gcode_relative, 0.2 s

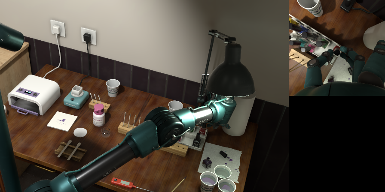R 789 273 104, 9 41 -91, 98 -21 0, 17, tips 0 -19 144, 35 102 130, 12 16 146, -12 17 146, -35 102 129. Camera -64 -776 1299, 35 69 -63, 91 -41 6

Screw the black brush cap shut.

G91 G1 X0.0 Y-0.1 Z-0.6 A0.0 B0.0 C0.0 S9.3
M100 (thumb) 0.0 2.0 0.0
M100 (middle) 0.0 -2.4 0.0
M100 (ring) 0.0 -2.4 0.0
